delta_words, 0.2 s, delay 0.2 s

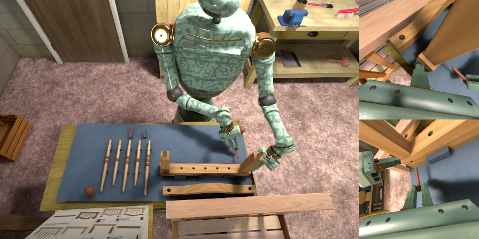R 350 995 407, 44 67 -60, -86 50 -8, 13. L 426 997 291, -51 79 -34, -57 -1 82, 0. Base. Camera 1064, 4 86 50, 100 -4 0

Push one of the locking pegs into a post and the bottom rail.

R right 18 up 1 near 14 tipaway 3 cw 1 tipright 9 close 13 L right 19 up 69 away 5 tipaway 1 ccw 10 B500500500
